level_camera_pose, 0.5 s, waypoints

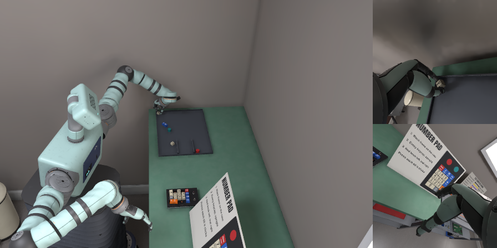R -150 1107 752, 0 100 0, 98 0 -21, 81, tips 13 -10 103, 18 89 104, 3 90 105. L -134 1308 1709, -4 100 4, 76 6 -65, 11, tips 12 -23 105, 13 -56 106, 5 -37 62. Camera 1331, 2 63 77, 100 -3 0
R462777438500600500598500479081t500500500i500500500m500500500 L467827677496600504576506435011t500500500i500500500m500500500

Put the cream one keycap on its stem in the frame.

R463777438500600500598500479081 L467828677496600504575506435010
